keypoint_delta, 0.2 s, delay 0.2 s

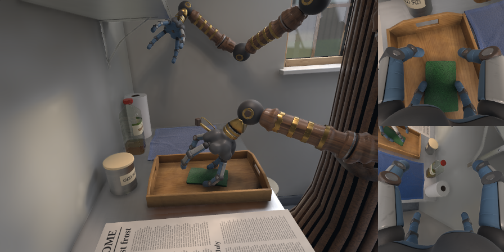R -132 29 1198, -42 66 -62, -83 -1 56, 195, tips 0 -107 179, 107 0 179, 0 107 179, -107 0 179. L 8 446 684, -62 77 14, -38 -45 81, 122, tips 0 68 179, 68 0 179, 0 -74 178, -73 0 178. Camera 504, -2 38 92, 100 6 0

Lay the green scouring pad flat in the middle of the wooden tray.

R500500500473500517526500482t500514500i480500500m500480500r520500500 L491494501489486523510512477t500513500i514500500m499484501r483500501
